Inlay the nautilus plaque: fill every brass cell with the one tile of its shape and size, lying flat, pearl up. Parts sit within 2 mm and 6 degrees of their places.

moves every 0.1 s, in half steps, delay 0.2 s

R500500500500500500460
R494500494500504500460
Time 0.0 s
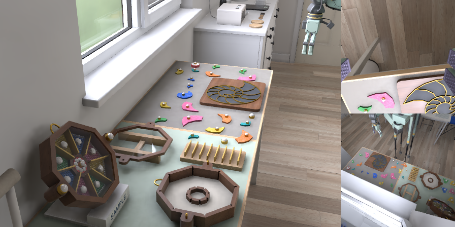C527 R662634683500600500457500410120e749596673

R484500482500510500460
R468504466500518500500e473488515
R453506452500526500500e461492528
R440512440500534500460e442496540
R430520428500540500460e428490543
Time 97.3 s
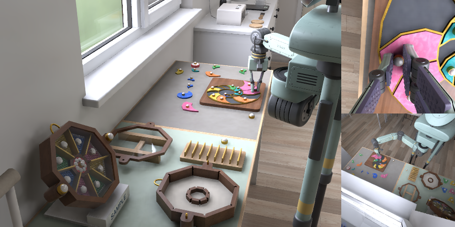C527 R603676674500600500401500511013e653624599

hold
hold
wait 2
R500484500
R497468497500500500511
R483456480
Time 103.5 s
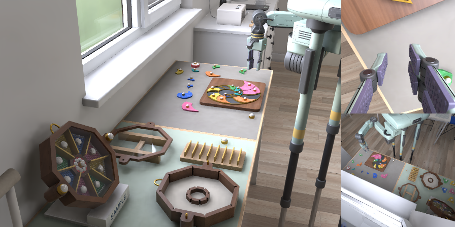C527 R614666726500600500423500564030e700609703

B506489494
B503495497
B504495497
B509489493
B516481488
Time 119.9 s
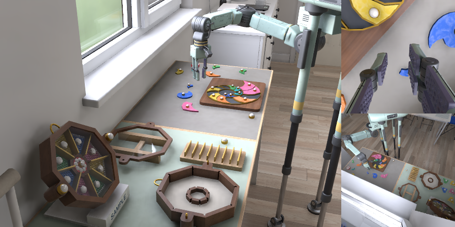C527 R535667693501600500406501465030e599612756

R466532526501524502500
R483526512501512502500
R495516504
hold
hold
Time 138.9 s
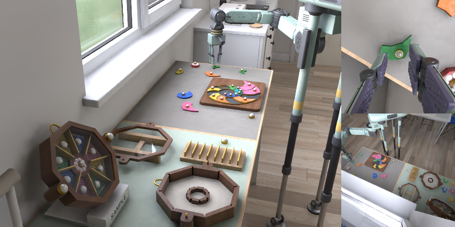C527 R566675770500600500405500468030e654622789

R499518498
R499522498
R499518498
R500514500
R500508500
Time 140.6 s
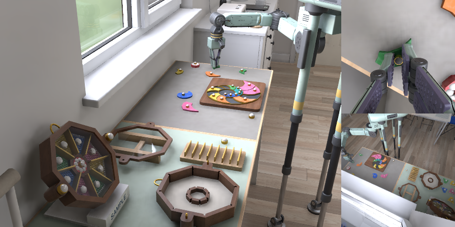C527 R566680769500600500405500468010e654625789

hold
hold
R500484500
R500466500
R501446496500504500500e497482499
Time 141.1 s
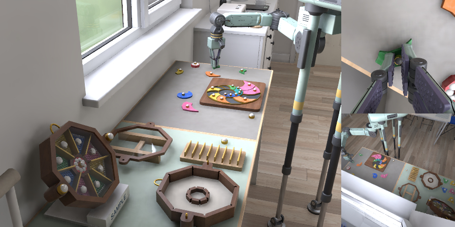C527 R566678769500600500405500468009e654624789

R501436485500508500500e492472496
R503444451500528500500e485470494
R504460417500550500500e476468491
R506476395500562500500
R507486393499562498500
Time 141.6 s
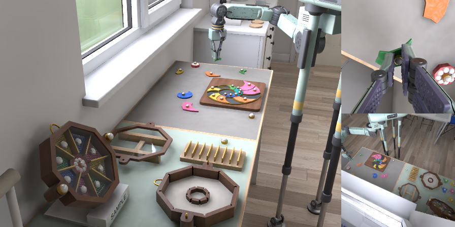C527 R567664756500600501400500494009e651617788

R506494391497564499500
R506498391498566501500
R508500388498566501500
R508500388500566500500
R506502391500564500500
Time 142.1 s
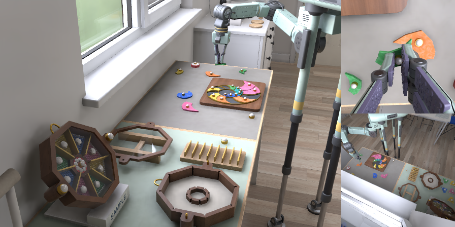C527 R568663730500600500411500546009e640609784

R506504389498566501500
R505508387498566501500
R506512395498564501500
R506518408498556501500
R505524427498544501500e448510469
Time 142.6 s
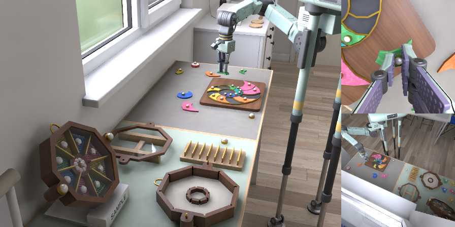C527 R570665701500600501452499587009e623599773

R502524453498528501500e457538485
R500524475498516501500e473538494
R501514489500508500500
R501504497500502500500
hold
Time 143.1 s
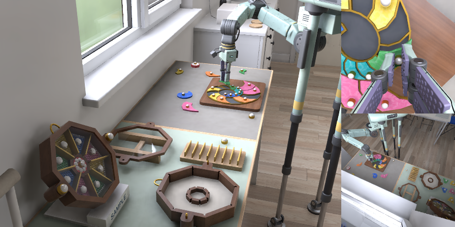C527 R570670689500600500474500597009e614604768

hold
R500508500
R500514500
R500516500
R500516500
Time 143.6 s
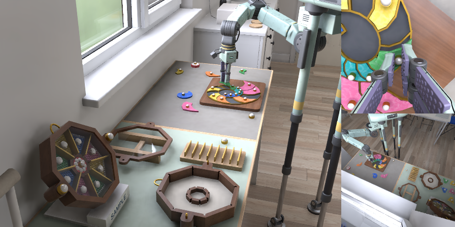C527 R570672689500600500474500597009e614604768

R500514500
R500512500
R500510500
R500508500
R500506500
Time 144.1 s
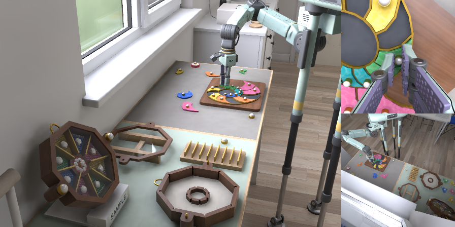C527 R570676689500600500474500597009e613606768

hold
hold
R500502500500500500510
R500502500500500500507
hold
hold
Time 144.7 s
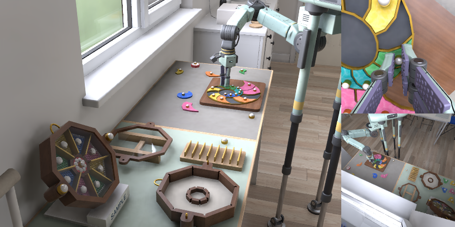C527 R570676689500600500474500597012e613606769

hold
hold
R500482500
R501466504500500500514
R512456523
R525460551
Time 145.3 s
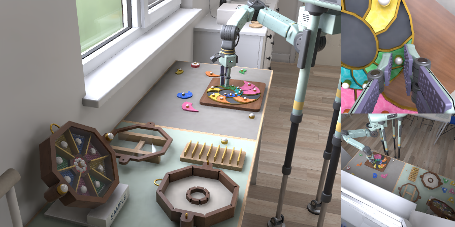C527 R570674689500600500474500596016e614604769

R539470580500498500500
R548480602
R553490609499498498500
R556496612501498497500
R555500610e621530541
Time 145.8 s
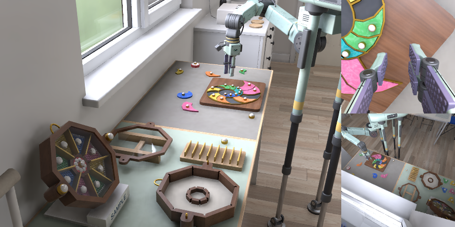C527 R580665708499600500473500596030e638604782

R553504611502498499500e624534531
R553512609
R551518605500498500500
R544526589
R534532571501498497500
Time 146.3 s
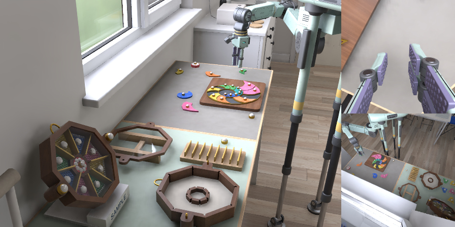C527 R594667737499600500471500596030e672612789

R521534546
R512530523
R505518509
hold
hold
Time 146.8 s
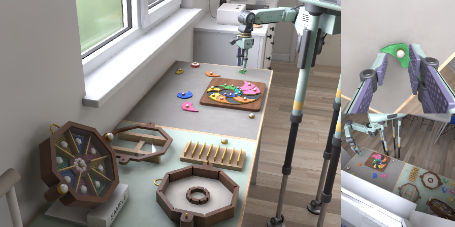C527 R601674751500600500470501595030e683618789

hold
R497510499
R497520499
R498524501
R500520500
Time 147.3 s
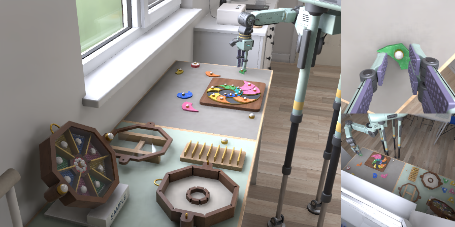C527 R601677751500600500470500595030e682619789

R500514500
hold
R500502500
R500502500500500500470
hold
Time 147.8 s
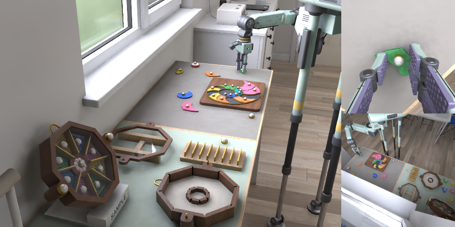C527 R601680751500600500470500595030e682620789

hold
hold
hold
hold
hold
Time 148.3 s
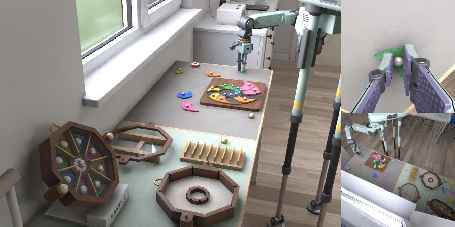C527 R601680751501600500470500595013e682620789

hold
hold
hold
R500482500
R499464498
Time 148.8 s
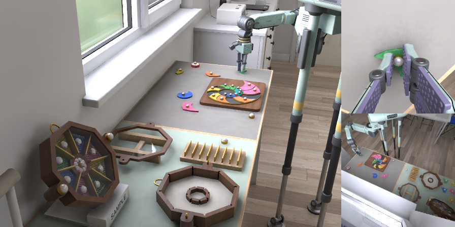C527 R601680751501600500470500595012e682620789

R496444495500504500500
R491434484500512500500
R470440453500534500500
R449460420500556500500
R439478402500568500500
